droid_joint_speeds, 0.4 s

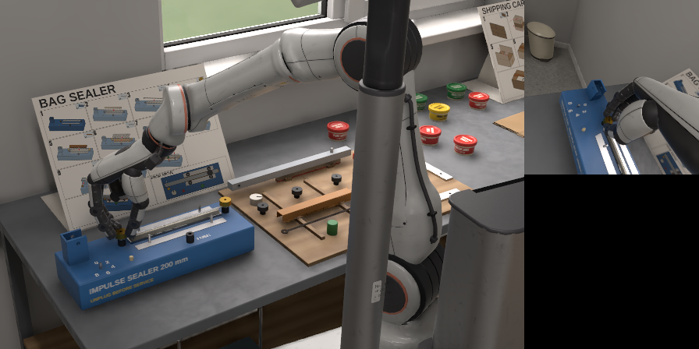R joints -28 6 115 21 31 -49, 525 325 102, -1 0 -100, 67 74 -1, 13, tips 20 49 176, 34 83 178, 8 84 178, -15 60 80, -31 59 73. Torso joints 388. Base. Camera -729 631 887, 80 -39 -47, -43 -90 1

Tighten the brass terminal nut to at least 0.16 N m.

[-0.19, -0.06, 0.08, -1.16, -0.20, 1.83, 1.00, 0.000, 0.000, 0.000, 0.000, 0.000, 0.000, 0.000, 0.000, 0.000, 0.000, 0.000, 0.000, 0.000, 0.000, 0.000, 0.000, 0.000, 0.000, 0.000]
